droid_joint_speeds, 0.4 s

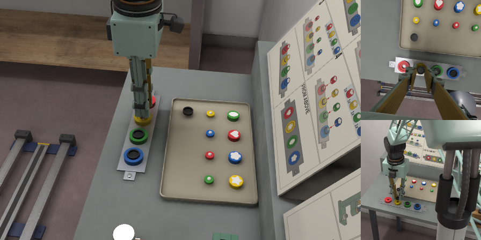R joints -45 50 94 -1 35 45, 625 589 60, 1 0 -100, 0 -100 0, 25. Torso joints 146. Camera 756 -47 635, -5 72 -70, 99 10 3

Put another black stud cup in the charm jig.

[-0.01, 0.00, 0.01, 0.00, -0.01, 0.00, 1.00, 0.000]
